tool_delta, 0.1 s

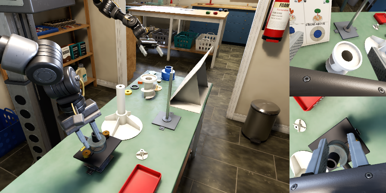R -156 434 463, 27 96 1, -74 21 -64, 33. L 62 371 1140, 42 41 -81, -84 -17 -52, 110. Base. Camera 1356, 1 51 86, 100 -2 0

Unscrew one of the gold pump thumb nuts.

R487507505489495516500 B500500500
